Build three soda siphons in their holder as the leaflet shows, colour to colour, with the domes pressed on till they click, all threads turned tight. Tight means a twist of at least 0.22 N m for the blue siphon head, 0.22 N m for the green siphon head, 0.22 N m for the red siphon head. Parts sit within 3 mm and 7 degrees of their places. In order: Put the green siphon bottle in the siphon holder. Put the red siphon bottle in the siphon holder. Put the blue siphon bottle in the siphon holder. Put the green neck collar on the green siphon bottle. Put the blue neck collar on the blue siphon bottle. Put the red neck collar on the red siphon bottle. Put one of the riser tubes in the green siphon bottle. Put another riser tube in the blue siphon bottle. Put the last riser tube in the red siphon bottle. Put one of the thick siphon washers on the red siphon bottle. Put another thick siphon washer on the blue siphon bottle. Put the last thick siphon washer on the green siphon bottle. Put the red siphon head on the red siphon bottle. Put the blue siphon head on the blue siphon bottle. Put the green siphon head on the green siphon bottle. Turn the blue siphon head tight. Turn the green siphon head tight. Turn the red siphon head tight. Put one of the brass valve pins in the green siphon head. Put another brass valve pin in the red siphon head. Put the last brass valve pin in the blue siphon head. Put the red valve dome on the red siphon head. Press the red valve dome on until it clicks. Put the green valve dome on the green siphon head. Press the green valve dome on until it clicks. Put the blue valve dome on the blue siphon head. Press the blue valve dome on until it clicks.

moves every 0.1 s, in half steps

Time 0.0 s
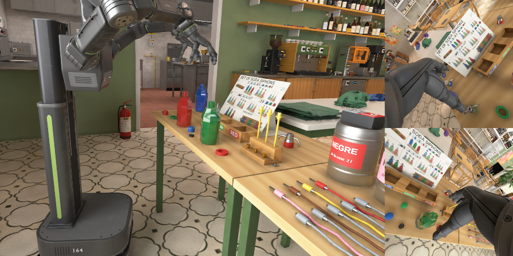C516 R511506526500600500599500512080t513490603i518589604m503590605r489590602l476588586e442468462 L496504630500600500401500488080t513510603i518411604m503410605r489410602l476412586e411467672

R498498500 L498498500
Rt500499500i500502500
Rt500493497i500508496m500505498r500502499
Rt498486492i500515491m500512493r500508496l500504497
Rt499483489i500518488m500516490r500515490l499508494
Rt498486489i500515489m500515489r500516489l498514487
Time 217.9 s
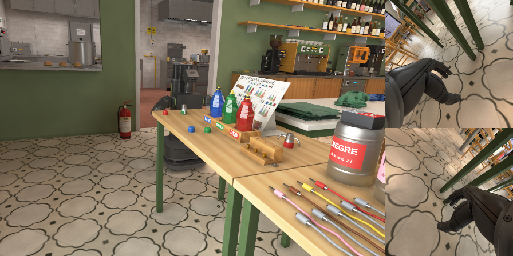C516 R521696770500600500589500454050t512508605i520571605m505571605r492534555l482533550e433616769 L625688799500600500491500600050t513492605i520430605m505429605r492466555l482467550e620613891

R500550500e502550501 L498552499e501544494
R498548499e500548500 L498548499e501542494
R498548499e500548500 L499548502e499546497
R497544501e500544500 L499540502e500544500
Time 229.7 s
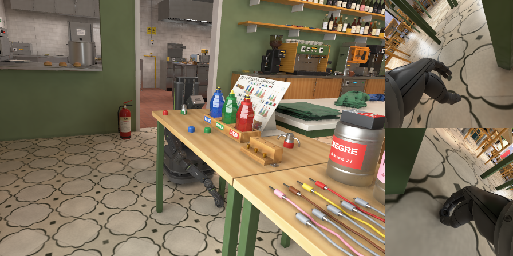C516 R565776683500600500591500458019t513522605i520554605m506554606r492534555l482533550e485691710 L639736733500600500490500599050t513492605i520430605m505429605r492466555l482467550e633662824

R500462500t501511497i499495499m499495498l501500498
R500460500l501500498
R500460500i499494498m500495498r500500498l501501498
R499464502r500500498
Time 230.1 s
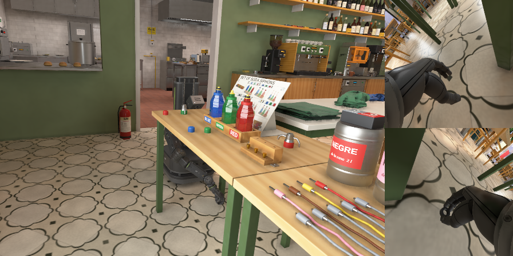C516 R565769683500600500590500457017t513524604i520554605m505553605r492534552l483533547e482687708 L639736733500600500490500599050t513492605i520430605m505429605r492466555l482467550e633662824

R499476502r500500498l500500498
hold
Rt500510498r500500498l500500498
R500498500
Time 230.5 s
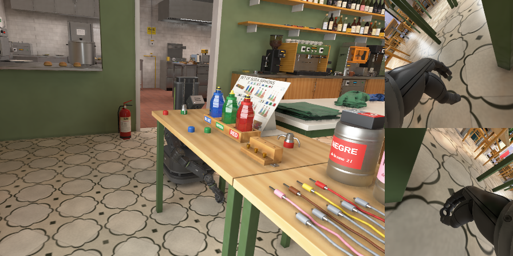C516 R565767683500600500591500457018t512523604i520554605m505553605r492534550l482533545e481685707 L639736733500600500490500599050t513492605i520430605m505429605r492466555l482467550e633662824

hold
Rr500501498l500501498
hold
hold
Rt500502500i498498500m499497500
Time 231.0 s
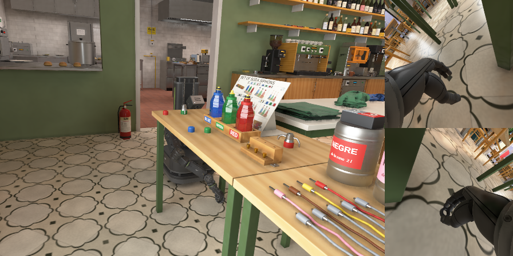C516 R565767683500600500591500457018t512523604i520554605m505553605r492535548l482535543e481685707 L639736733500600500490500599050t513492605i520430605m505429605r492466555l482467550e633662824

Rt500503500
Rt500504499m499497500
Rt501507499m499497500
Rt502509498m499496499
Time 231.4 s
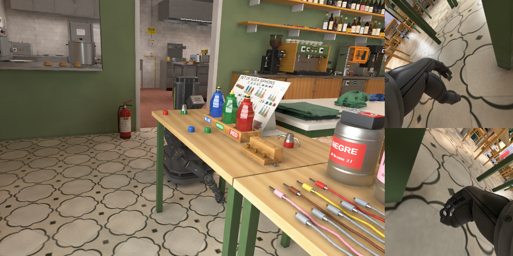C516 R565767683500600500591500457018t512522605i518554606m503553606r492535548l482535543e481685707 L639736733500600500490500599050t513492605i520430605m505429605r492466555l482467550e633662824

Rt502511498
hold
hold
hold
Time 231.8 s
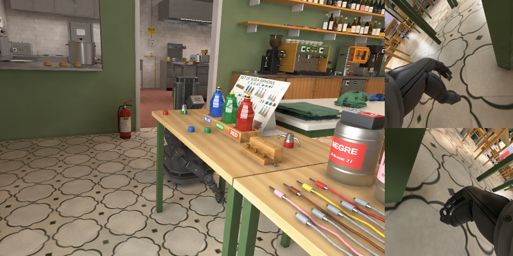C516 R565767683500600500591500457017t513524605i518556606m503553606r492535548l482535543e481685707 L639736733500600500490500599050t513492605i520430605m505429605r492466555l482467550e633662824

R499484502
R497470501e493476489
R490454506
R479448513
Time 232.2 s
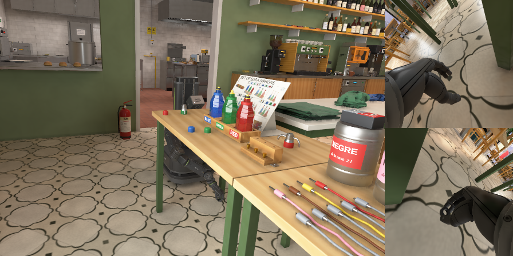C516 R564762683500600500590500457017t513524605i518556606m503553606r492535548l482535543e479682705 L639736733500600500490500599050t513492605i520430605m505429605r492466555l482467550e633662824

R461448528500502500500
R443452539
R433454544
R429458547502502501500
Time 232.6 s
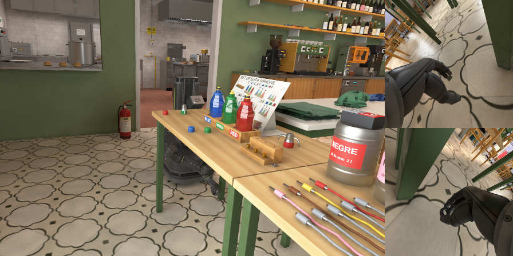C516 R554753690501600499590499456017t513524605i518556606m503553606r492535548l482535543e467678702 L639736733500600500490500599050t513492605i520430605m505429605r492466555l482467550e633662824

R428458548
R428460548e426474496
R432460546
R435464543
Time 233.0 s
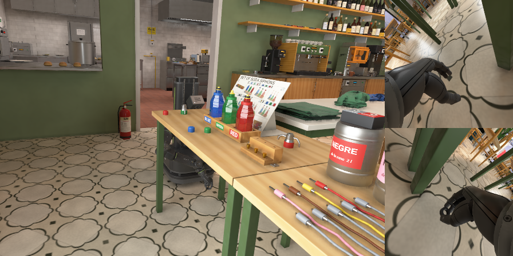C516 R542746698500600499590499456017t513524605i518556606m503553606r492535548l482535543e453674701 L639736733500600500490500599050t513492605i520430605m505429605r492466555l482467550e633662824

R448472534502502501500
R463480525
R478488515
hold
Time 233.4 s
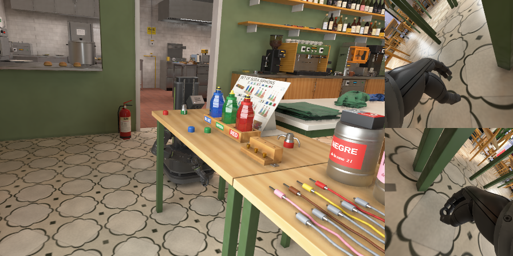C516 R536743702500600500589500455017t513524605i518556606m503553606r492535548l482535543e445672702 L639736733500600500490500599050t513492605i520430605m505429605r492466555l482467550e633662824

hold
hold
hold
B497500500
B489500500
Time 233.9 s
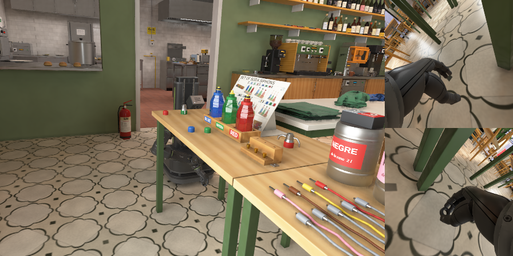C516 R535743703500600500589500455017t513524605i518556606m503553606r492535548l482535543e445672702 L639736734500600500490500599050t513492605i520430605m505429605r492466555l482467550e633662825

B478500500
B467500500
B456500500
B448500500
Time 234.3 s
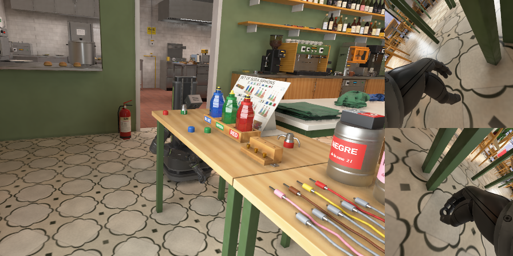C516 R530743715500600500589500455017t513524605i518556606m503553606r492535548l482535543e439672714 L634736746500600500490500599050t513492605i520430605m505429605r492466555l482467550e628662837

B442500501
B438500501
B435500500
B435500500
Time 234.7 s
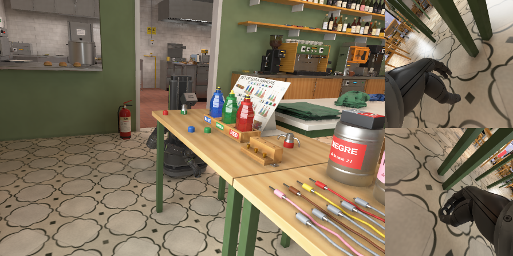C516 R520743740500600500589500455017t513524605i518556606m503553606r492535548l482535543e429672739 L623736771500600500490500599050t513492605i520430605m505429605r492466555l482467550e617662862

B437500500
B441500500
B448500500
B456500501
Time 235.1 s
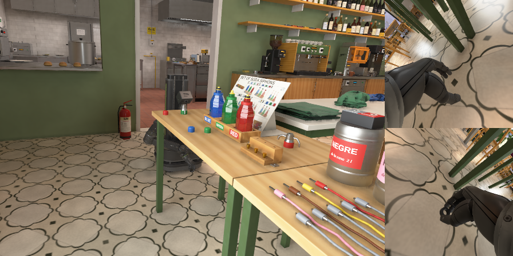C516 R509742763500600500589500455017t513524605i518556606m503553606r492535548l482535543e419672762 L613736794500600500490500599050t513492605i520430605m505429605r492466555l482467550e607662885

B466500501
B476500500
B488500500
hold
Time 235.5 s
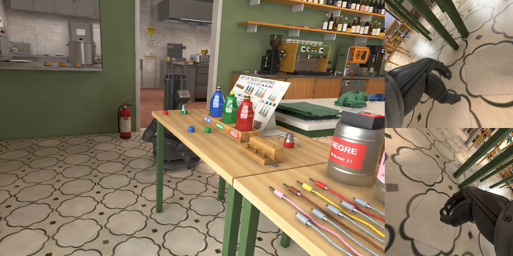C516 R505742774500600500589500455017t513524605i518556606m503553606r492535548l482535543e414672773 L609736805500600500489500599050t513492605i520430605m505429605r492466555l482467550e602662896

hold
hold
hold
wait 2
R500498500 L500496500
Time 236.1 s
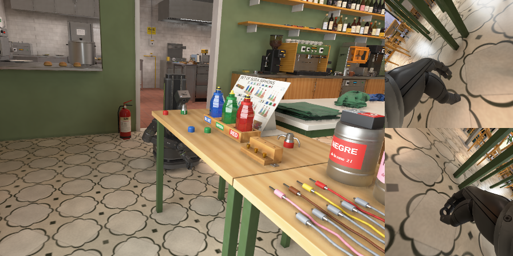C516 R505743773500600500589500455017t513524605i518556606m503553606r492535548l482535543e414672772 L609736805500600500489500599050t513492605i520430605m505429605r492466555l482467550e602662896

R500492500e500494500 L500492500e501494498
R500484500e500486500 L500484500e501486498
R500476500e500478500 L499476502e501478498
R499470502e500470500 L499468502e501470498
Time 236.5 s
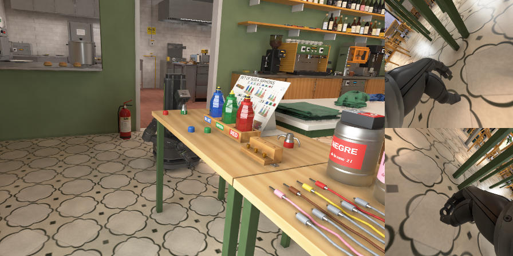C516 R505740773500600500589500455017t513524605i518556606m503553606r492535548l482535543e414670772 L609734805500600500489500599050t513492605i520430605m505429605r492466555l482467550e602660896

R499462502e500462500 L500462500e501462498
R500454500e500456500 L500454500e499456497
R500448500e500450500 L498448499e501452498
R500442500e500446500 L497440501e499448502
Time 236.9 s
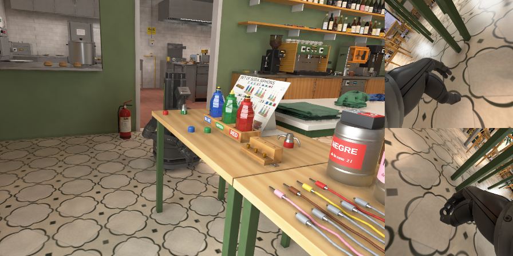C516 R505733774500600500589500455017t513524605i518556606m503553606r492535548l482535543e414662772 L609726805500600500489500599050t513492605i520430605m505429605r492466555l482467550e602653896

R500438500e498442499 L499436502e499446502
R500440500e500444500 L500438500e500446500
R500440500e500444500 L500438500e500446500
R497444501e500446500 L500444500e501446498
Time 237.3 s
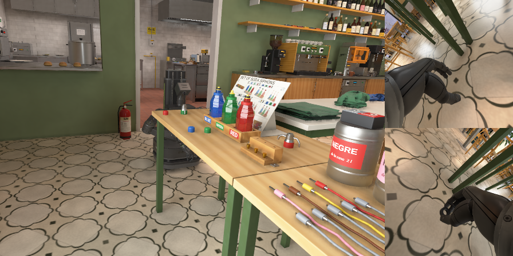C516 R505722774500600500589500455017t513524605i518556606m503553606r492535548l482535543e414652772 L609716805500600500489500599050t513492605i520430605m505429605r492466555l482467550e602643896

R497448501e500450500 L500448500e501448498
R500452500e500452500 L500450500e501452498
R500450500e502452501 L499450502e501452498
R500446500e502448501 L499446502e501448498
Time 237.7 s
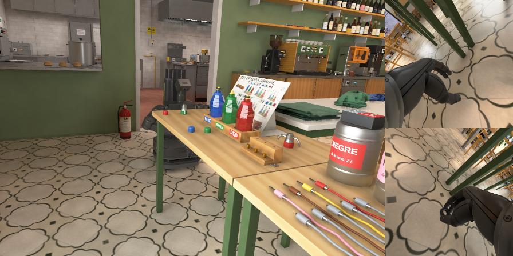C516 R505713774500600500589500455017t513524605i518556606m503553606r492535548l482535543e414643772 L609706805500600500489500599050t513492605i520430605m505429605r492466555l482467550e602634896

R500444500e500446500 L497444501e499446497
R500444500e500444500 L498442499e499444497
R499444502e500444500 L498442499e499444497
R499444502e500444500 L500442500e501444498
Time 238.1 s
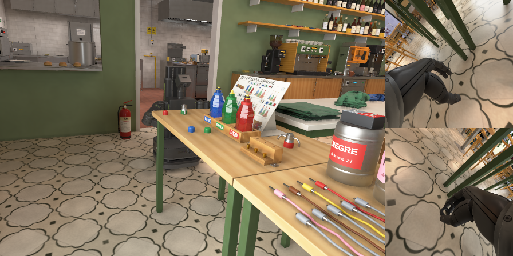C516 R505703774500600500589500455017t513524605i518556606m503553606r492535548l482535543e414633772 L609697805500600500489500599050t513492605i520430605m505429605r492466555l482467550e602624896

R497442501e500444500 L500442500e501444498
R498446499e500446500 L500444500e501448498
R500448500e500448500 L499448502e499448497
R500448500e502448501 L499448502e501448498
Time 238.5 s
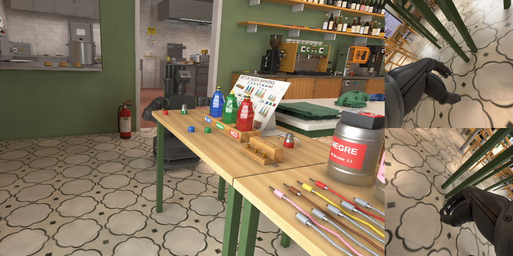C516 R505693773500600500589500455017t513524605i518556606m503553606r492535548l482535543e414623772 L609687805500600500489500599050t513492605i520430605m505429605r492466555l482467550e602614896

R500444500e500446500 L499444502e501444498
R499442502e500444500 L498440499e501444498
R499444502e500446500 L498444499e499446497
R499446502e500446500 L498446499e499446497
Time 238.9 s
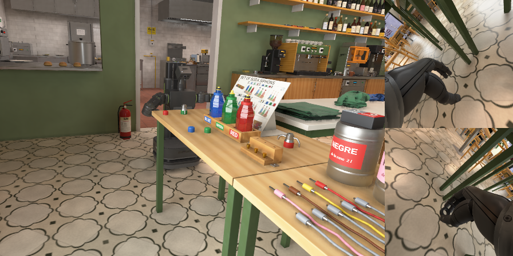C516 R505683774500600500589500455017t513524605i518556606m503553606r492535548l482535543e414613772 L609677805500600500489500599050t513492605i520430605m505429605r492466555l482467550e602604896

R498446499e500446500 L499444502e499446497
R498442499e500444500 L499440502e500444500
R500442500e500444500 L499440502e501444498
R499444502e503444499 L500442500e499444497
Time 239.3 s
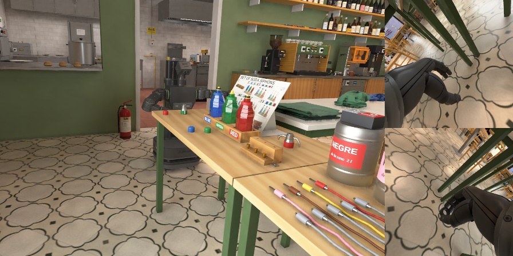C516 R505673773500600500589500455017t513524605i518556606m503553606r492535548l482535543e414603772 L609667805500600500489500599050t513492605i520430605m505429605r492466555l482467550e602594896

R499444502e501444498 L498444499e499446497
R499452502e500452500 L498452499e499452497
R500450500e500452500 L497450501e499452497
R498448499e500450500 L499446502e501448498
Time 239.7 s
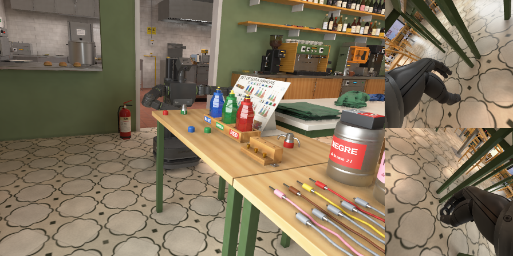C516 R505664774500600500589500455017t513524605i518556606m503553606r492535548l482535543e414594772 L609658805500600500489500599050t513492605i520430605m505429605r492466555l482467550e602585896

R497450501e500452500 L499448502e501450498
R497452501e500454500 L499452502e501454498
R499454502e502456501 L499454502e499456497
R500448500e502450501 L498448499e499452497
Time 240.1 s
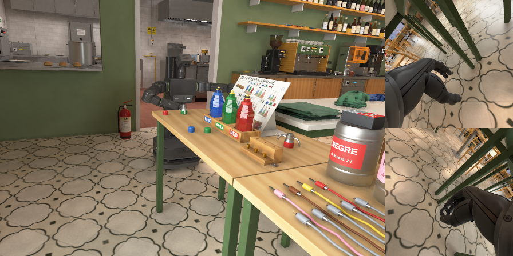C516 R505656773500600500589500455017t513524605i518556606m503553606r492535548l482535543e414586772 L609649805500600500489500599050t513492605i520430605m505429605r492466555l482467550e602576896

R500448500e503448499 L497446501e499448497
R499450502e503450499 L497448501e500448496
R497456501e502454501 L499454502e500452496
R497462501e502458501 L499462502e500454493
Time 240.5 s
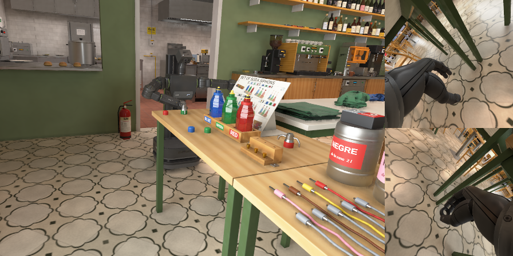C516 R505647774500600500589500455017t513524605i518556606m503553606r492535548l482535543e414577772 L609641805500600500489500599050t513492605i520430605m505429605r492466555l482467550e602567896

R498470499e502466501 L500470500e501464494
R499478502e503478499 L497478501e498476496
L497486501e500490496
hold
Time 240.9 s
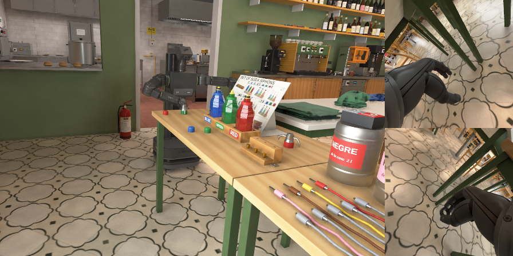C516 R505643773500600500589500455017t513524605i518556606m503553606r492535548l482535543e414572772 L609637805500600500489500599050t513492605i520430605m505429605r492466555l482467550e602562896

hold
hold
hold
R499492502 L500492500
R499482502e500484500 L500482500e499484497
